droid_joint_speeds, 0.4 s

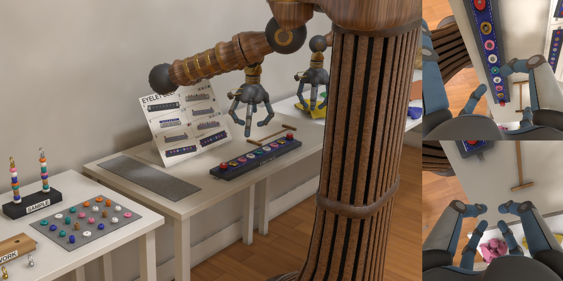R joints 107 90 -122 137 65 -69 103, 318 -497 146, 0 0 -100, 37 -93 0, 42, tips 0 -31 179, 31 1 179, 0 31 179, -31 0 179. L joints 23 67 -104 131 63 -95 -44, 370 -44 167, 0 0 -100, 89 45 0, 46, tips 0 33 163, 146 0 158, 0 -33 163, -146 0 158. Torso joints 480. Base. Camera -725 1727 942, 55 -75 -38, -81 -59 1

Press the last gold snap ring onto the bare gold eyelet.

done
